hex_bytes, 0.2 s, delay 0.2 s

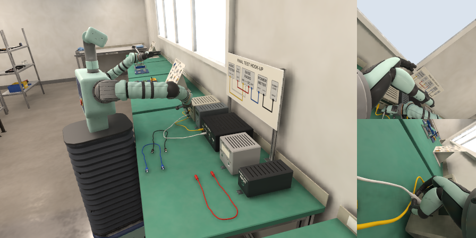R 19 670 1505, 19 98 3, -18 0 98, 2, tips 15 28 90, 15 47 92, 5 37 53. L -195 242 1670, 44 -18 -88, -90 -3 -44, 81, tips 13 10 103, 18 -89 104, 3 -89 105. Base. Camera 1553, -3 42 91, 100 7 0

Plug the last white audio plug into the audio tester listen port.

7DD7FE7FF800800800FFF800800800800800800800800800800800800800800800000800800800800800800800800800800800800
